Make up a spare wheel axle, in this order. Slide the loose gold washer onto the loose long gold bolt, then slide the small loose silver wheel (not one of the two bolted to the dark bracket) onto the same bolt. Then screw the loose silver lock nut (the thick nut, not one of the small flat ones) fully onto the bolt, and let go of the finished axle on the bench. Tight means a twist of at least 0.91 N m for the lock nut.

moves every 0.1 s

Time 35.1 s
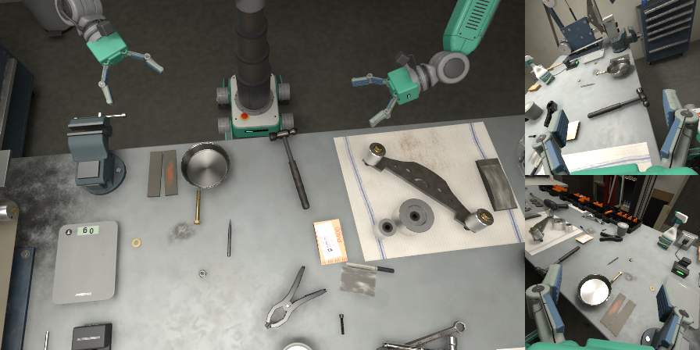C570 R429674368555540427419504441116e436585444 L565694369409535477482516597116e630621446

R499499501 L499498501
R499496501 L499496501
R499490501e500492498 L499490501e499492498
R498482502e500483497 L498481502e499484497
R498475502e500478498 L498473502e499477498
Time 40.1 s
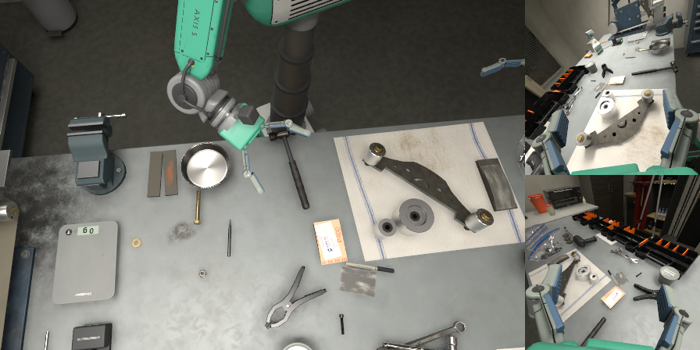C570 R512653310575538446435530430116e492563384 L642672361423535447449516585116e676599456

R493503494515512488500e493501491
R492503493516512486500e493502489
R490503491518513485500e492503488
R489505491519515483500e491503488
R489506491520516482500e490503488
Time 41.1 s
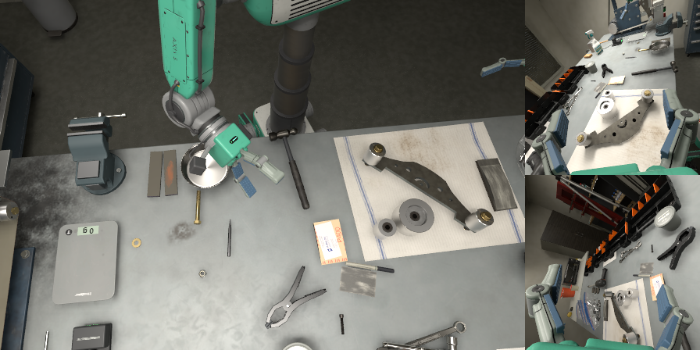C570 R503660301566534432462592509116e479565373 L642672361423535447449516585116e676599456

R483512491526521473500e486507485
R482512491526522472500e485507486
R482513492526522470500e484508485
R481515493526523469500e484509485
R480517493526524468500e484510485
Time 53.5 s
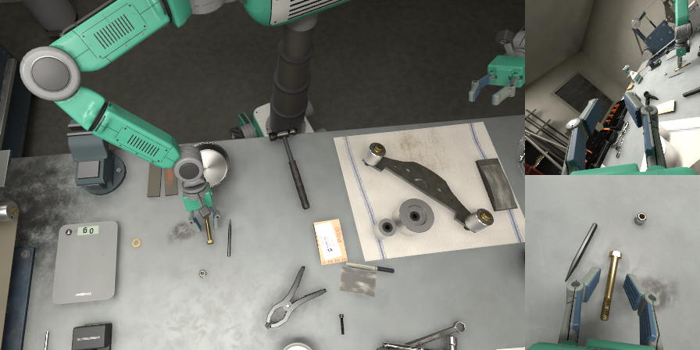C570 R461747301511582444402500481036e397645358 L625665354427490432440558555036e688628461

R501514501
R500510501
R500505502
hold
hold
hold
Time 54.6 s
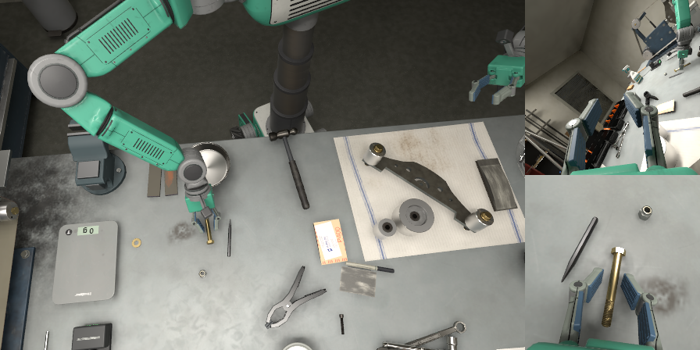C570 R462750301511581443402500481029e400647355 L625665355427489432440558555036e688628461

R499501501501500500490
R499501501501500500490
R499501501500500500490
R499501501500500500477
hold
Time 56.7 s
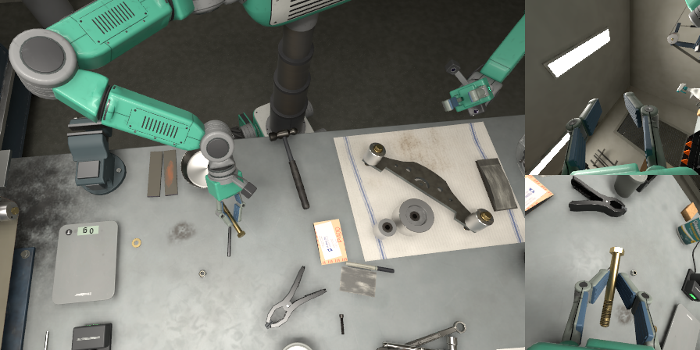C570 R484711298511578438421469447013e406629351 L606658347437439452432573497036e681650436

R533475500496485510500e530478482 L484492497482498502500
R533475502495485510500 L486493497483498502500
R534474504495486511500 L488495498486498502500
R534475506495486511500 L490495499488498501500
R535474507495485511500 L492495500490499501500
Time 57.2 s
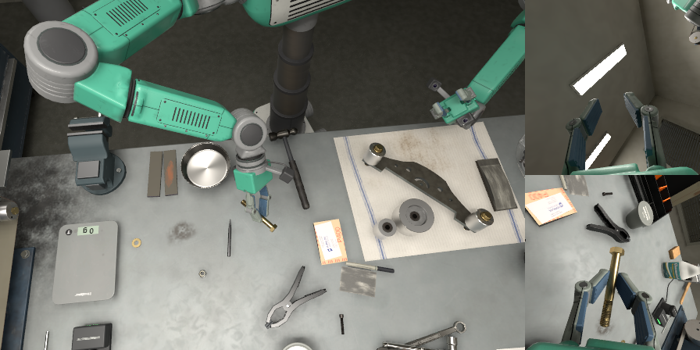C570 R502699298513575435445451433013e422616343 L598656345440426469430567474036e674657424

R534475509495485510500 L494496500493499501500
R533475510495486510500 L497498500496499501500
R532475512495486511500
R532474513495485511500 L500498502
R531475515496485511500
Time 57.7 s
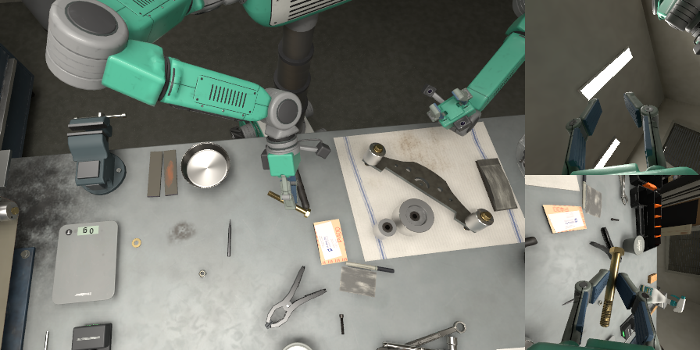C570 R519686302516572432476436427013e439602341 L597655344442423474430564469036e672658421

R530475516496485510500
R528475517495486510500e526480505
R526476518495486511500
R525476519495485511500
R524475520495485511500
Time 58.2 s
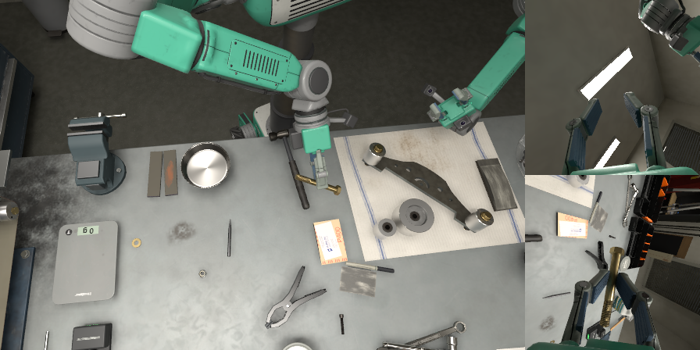C570 R534674310520570431509429430013e452590345 L597655345442423474430564469036e672658421

R523475521495485510500
R522475520496486510500
R521476519496486510500
R521476518495485511500
R521475516495485511500
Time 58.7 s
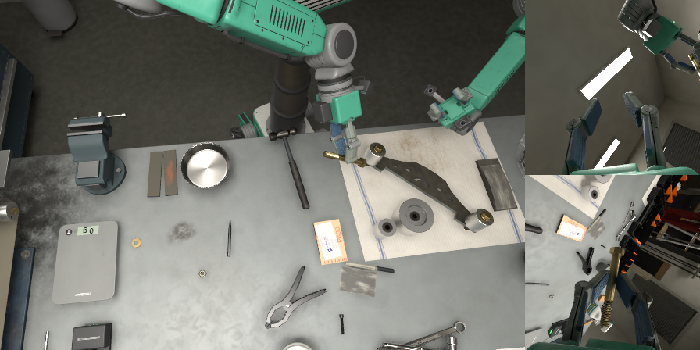C570 R545664319524569432537428441013e461579354 L597655345442423474430564469036e672658421

R522475515495486511500
R524476514496485510500
R526475512495485510500
R526475511495485510500
R529475513495486510500
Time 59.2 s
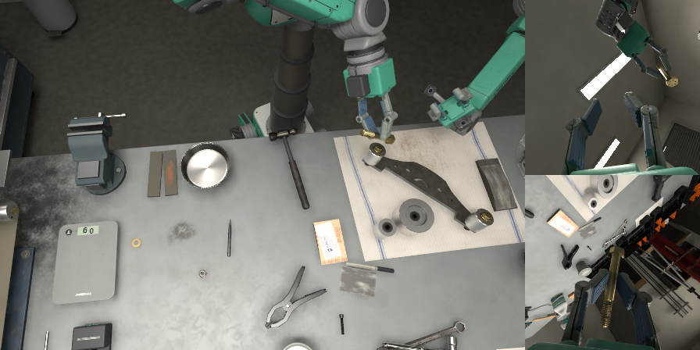C570 R560650326529569433567435463013e469572362 L597655345442423474430564469036e672658421

R533475517495486510500e523497508
R535478520496488509500
R534482522497491506500
R530486522498494503500
R524491521499497501500
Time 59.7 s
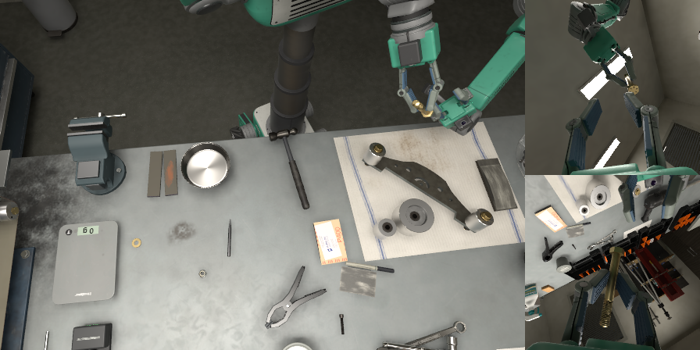C570 R578640336532569435581444481013e482570367 L597655345442423474430564469036e672658422

R518494517
R512496513
R506497508500500500500
R501497504
hold
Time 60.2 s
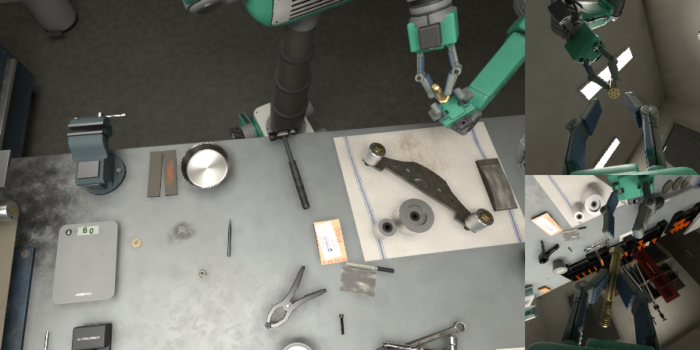C570 R585639341532569435581445481013e488569370 L597655345442423474430564469036e672658421

hold
R498499500
hold
hold
R497499500 L497497502
R496499500
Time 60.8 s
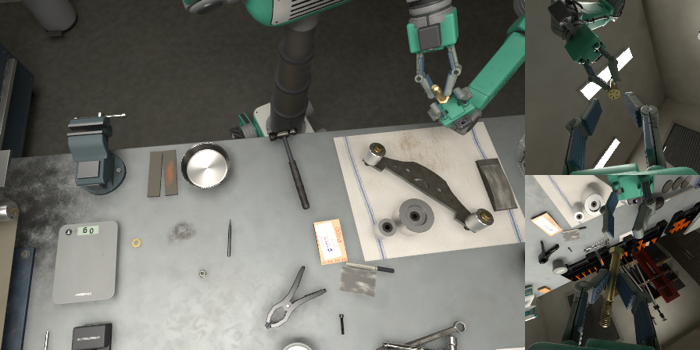C570 R584639341532569435581445481013e488569370 L597655345442423474430564469036e672658421

hold
hold
hold
L494495499
L490492498499500499500
L488490497
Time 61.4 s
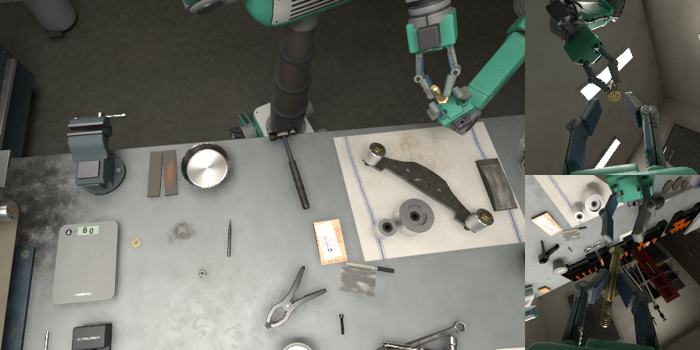C570 R584639341532569435581445481013e488569370 L596654345442423474430564469036e671658421

L489490497
L490491498
L493492499
L495494500
hold
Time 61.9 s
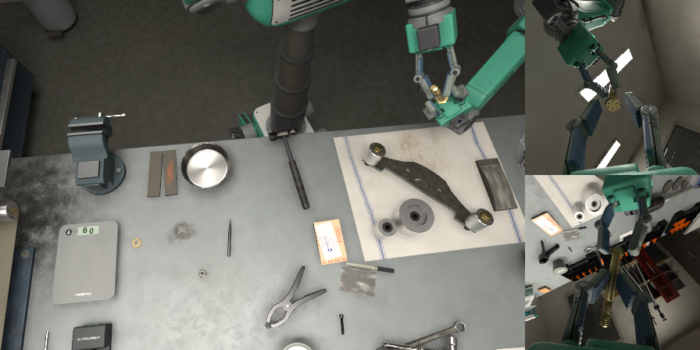C570 R584639341532569435581445481013e488569370 L592650343441423475430564469036e670656419

hold
hold
L499499501500500500465
hold
hold
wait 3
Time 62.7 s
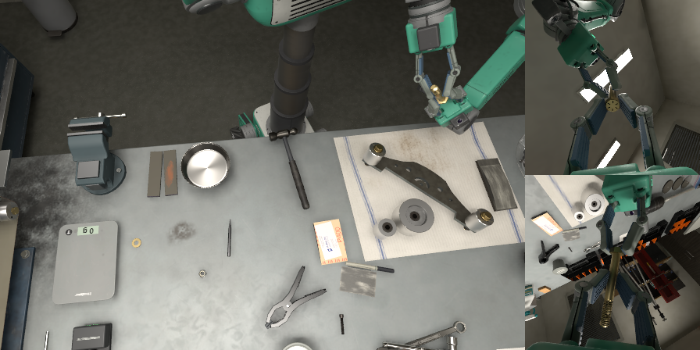C570 R584639341532569435581445481013e488569370 L592650343441423474430564469020e670656419

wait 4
R498498500500500500523
hold
hold
R498498501
hold
hold
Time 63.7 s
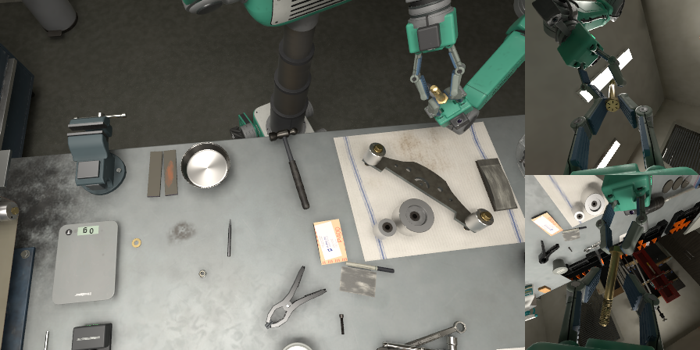C570 R584639341532569435581445481036e488569370 L592650343441423474430564469019e670656419

R497496503
R495492508
R489485513500501499500
R483479518500503498500
R476481514500506495500
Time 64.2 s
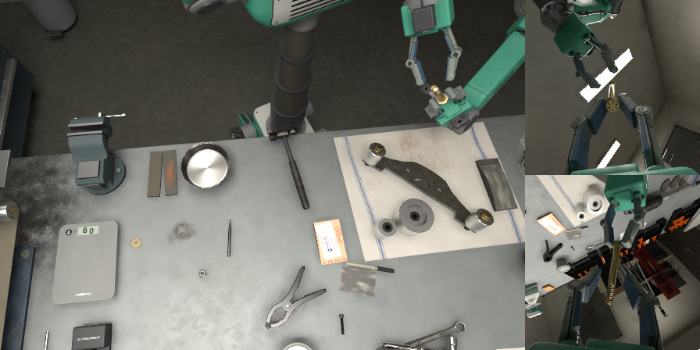C570 R580633347532568434579443479036e484567373 L592650343441423474430564469019e670656419

R470490504500510491500
R468500492501513489500
R469508483501514488500
R472513479501514488500
R473516478500515488500
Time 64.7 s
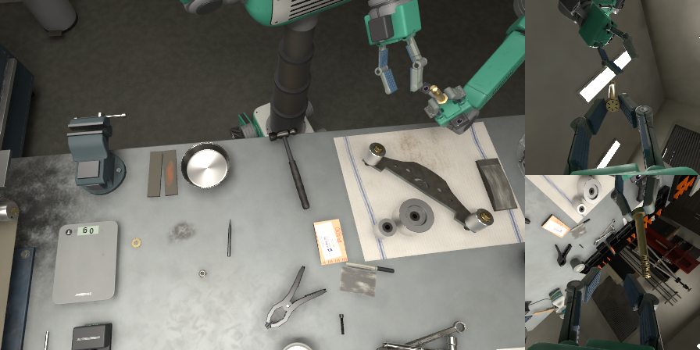C570 R566635341530563428561430464036e473564374 L591650343441423474430564469019e670656419

R474515478500515488500
R475515478500514488500
R476515476501514488500
R477515475501514488500
R478516474500515488500
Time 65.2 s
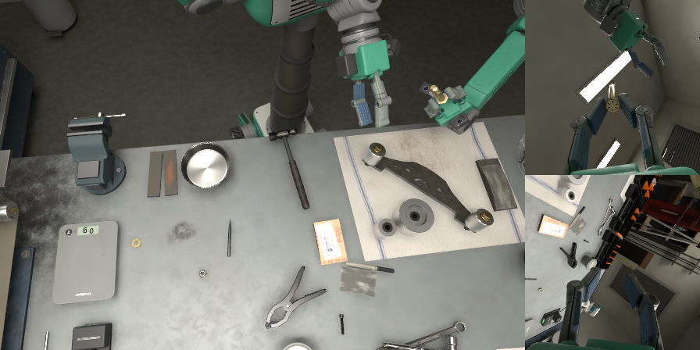C570 R553644329523558422533420451036e468567369 L592650343441423474430564469019e670656419

R479516474500515488500
R479518474500514488500
R478518474500514488500
R475520473500515488500
R473521473500515488500
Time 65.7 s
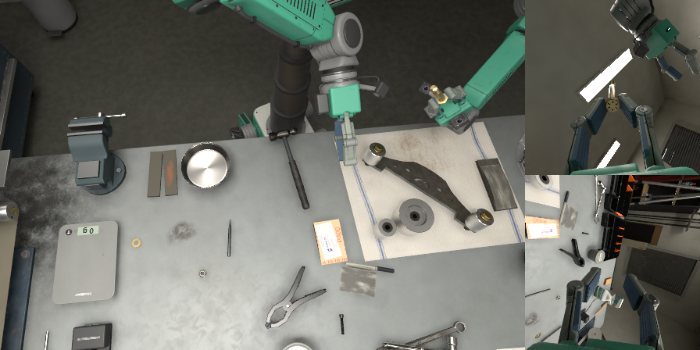C570 R541655313513553416497416446036e466573360 L591650343441423474430564469019e670656419

R470521474500514487500
R468521474500514487500
R465522474500514488500
R462522475500514488500
R459522476500514488500
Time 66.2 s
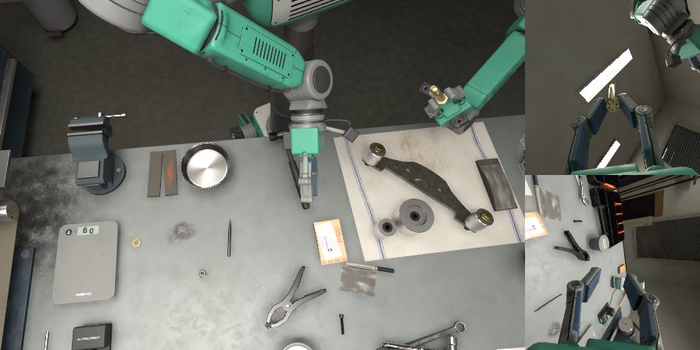C570 R523667298503552414465420451036e457584350 L591650343441423474430564469019e670656419

R457522477500514488500
R454522479501514488500
R452521482501514488500 L499498501
R452520485500514489500
R451519487500514489500
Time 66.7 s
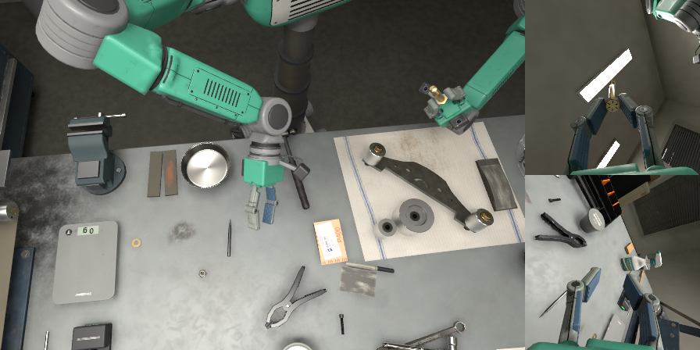C570 R498679288493553415437432463036e438597345 L591650343441423474430564469019e670656419

R451519490500513489500
R450520493500513489500
R450520496500513489500
R450519498500513489500
R450519501500513489500
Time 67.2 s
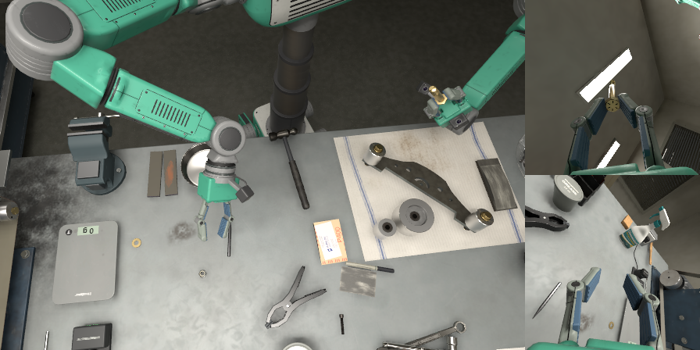C570 R471691285484556419418447480036e415611350 L591650343441424474430564469019e670656419

R450519504500514489500
R450520507500514489500
R451520510500514489500
R458518511500512490500
R469513511500510493500e470547530
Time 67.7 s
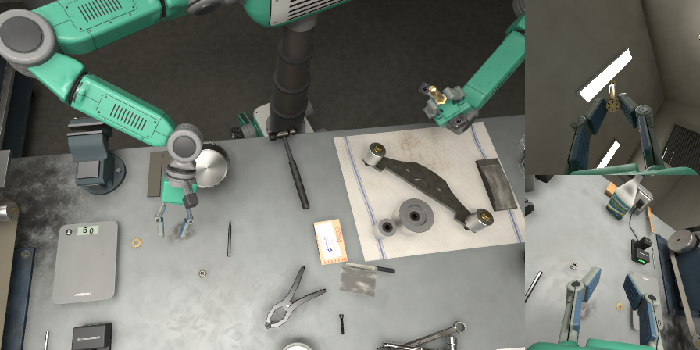C570 R449701288478560423407464499036e393633366 L591650343441424474430564469019e670656419

R478509509500508495500e478555530
R482508508500507495500e483569533
R480510510500507494500e489564535
R471514513500509492500
R463519516500513490500
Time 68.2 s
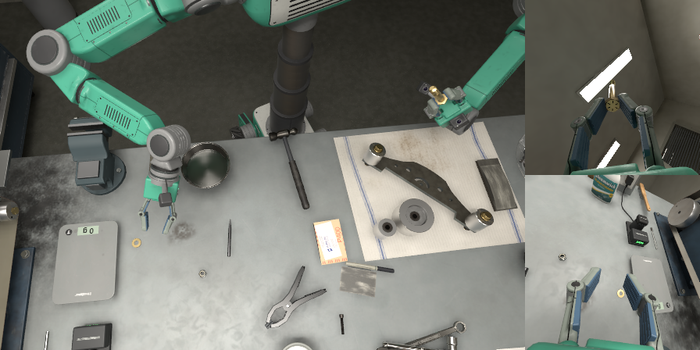C570 R435709294474564428404477514036e384666385 L591650343441424474430564469019e670656419

R460521514500515489500
R461522509500515489500
R463527502500514489500
R465531497500513489500
R472533494499509492500
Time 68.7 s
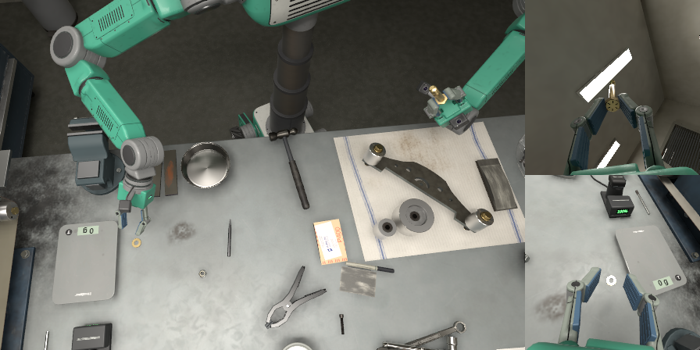C570 R415725295471570435408497538036e385682402 L591650343441423474430564469019e670656419

R480533492499506495500
R488531493500503498500e507512496
R494525494
R498519496500500500500
R500513498
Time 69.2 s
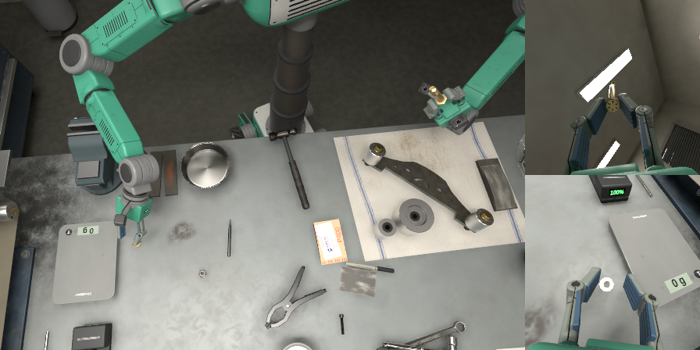C570 R409739292470571436409500542036e388687402 L591650343441423474430564469019e670656419

R500506500
hold
hold
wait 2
R501497501
R502496502
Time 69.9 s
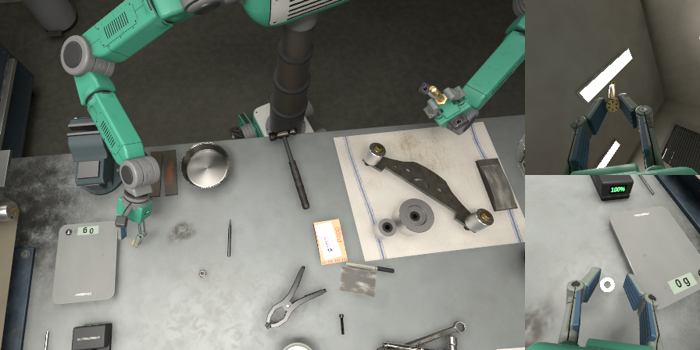C570 R410741291470571436409500542036e388688401 L591650343441423474430564469019e670656419

hold
hold
R501498502
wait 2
R500503500
R500511498
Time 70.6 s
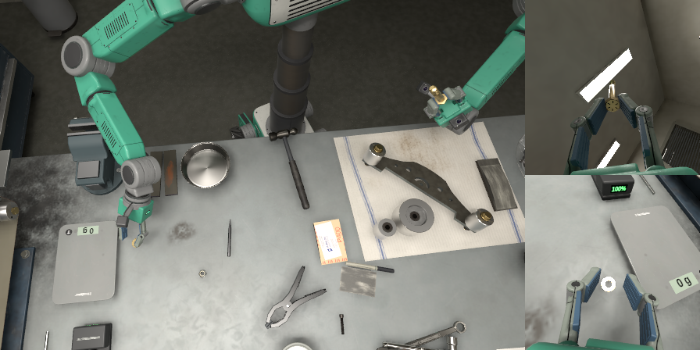C570 R410742291470571436409500542036e389688401 L591650343441423474430564469019e670656419

R499516498
R500517499499500500500
R500515500
R500511501
R500505501
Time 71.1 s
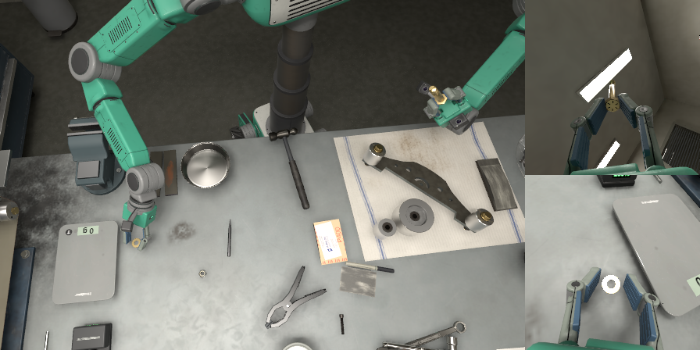C570 R410750290470570436409500542036e391692400 L591650343441423474430564469019e670656419

R501501502
hold
hold
R500500502501500499490
R500500502501500499490
R500500502500500500486
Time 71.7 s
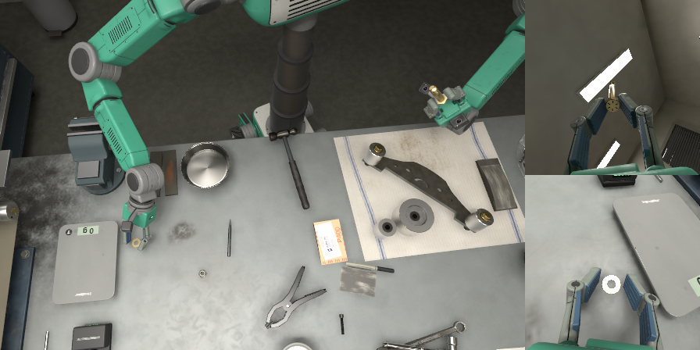C570 R410750290471571436409500542036e391692400 L591650343441423474430564469019e670656419

hold
hold
hold
hold
R501500502500500500492
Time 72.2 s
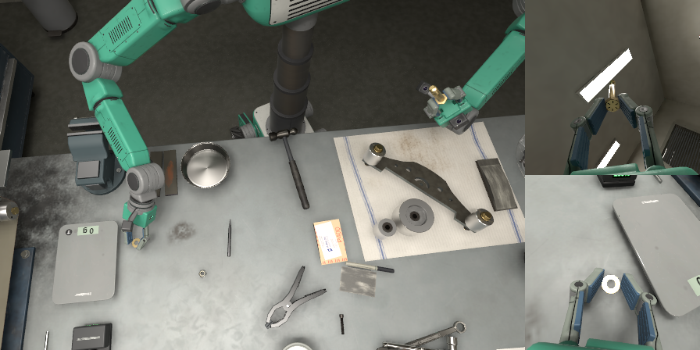C570 R410750290470570435409500542027e391692400 L591650343441423474430564469019e670656419

R501498502
R500491502
R500481501
R502468501500500499500
R506460503
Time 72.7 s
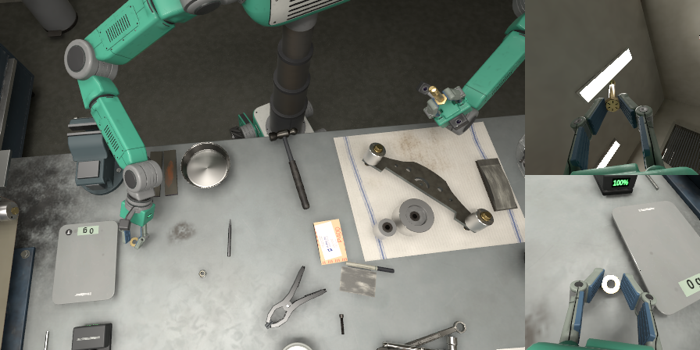C570 R410744290471570435409501542026e389689400 L591650343441423474430564469019e670656419

R515454506501499498500e493485496
R524453508501498497500e495488495
R534456510501497496500e497490492
R542461512501496496500e499492488
R546465512500495495500
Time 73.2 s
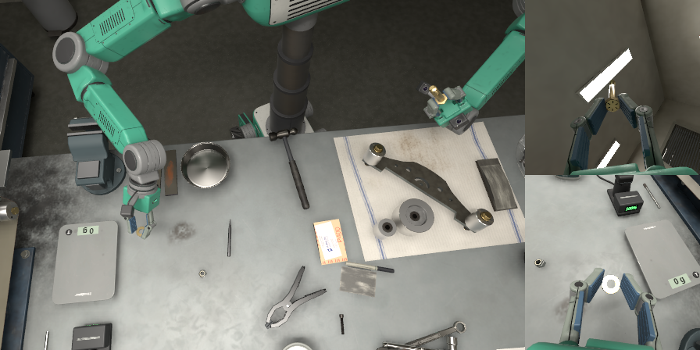C570 R424722294478573435408505538026e387683398 L591650343441423474430564469019e670656419

R547467509500495494500
R548467504501495494500e498472467
R548466500501495494500e495444456
R547467496501495494500e497419451
R546468495501495494500e507405451
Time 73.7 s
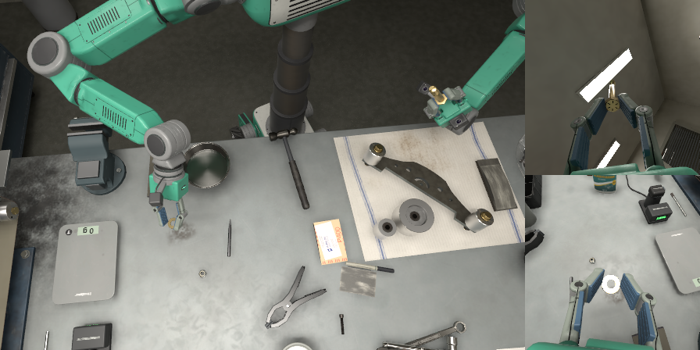C570 R448705294491575434406514530026e385662381 L591650343441423474430564469019e670656419

R547468495501495494500e520407453
R549468497501495493500
R553471501502495493500
R551469502501495494500
R551470505501495495500
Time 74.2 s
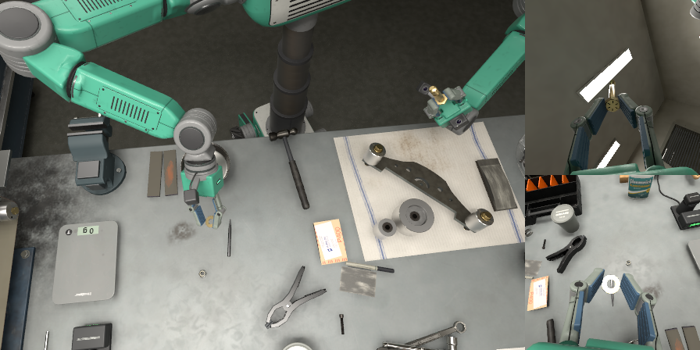C570 R474690292504576435405524522026e398624361 L591650343441423474430564469019e670656419

R550470507501495494500
R549470510501495494500
R548471513501496495500
R548471516500496495500
R548471518500495494500
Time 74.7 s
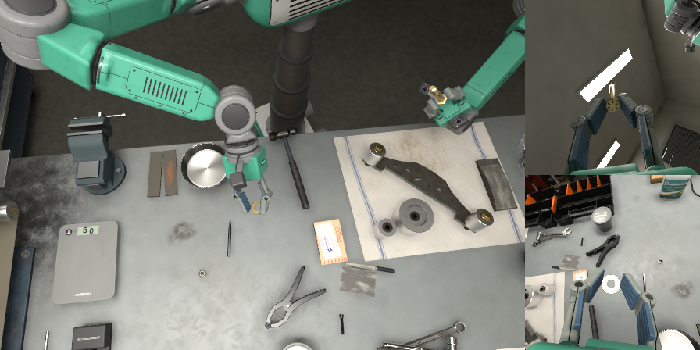C570 R497677296515576437406531516026e414607353 L591650343441423474430564469019e670656419

R547471520500495494500
R545471523501495495500
R544471525501495495500
R543471527501496494500
R541470530501496494500
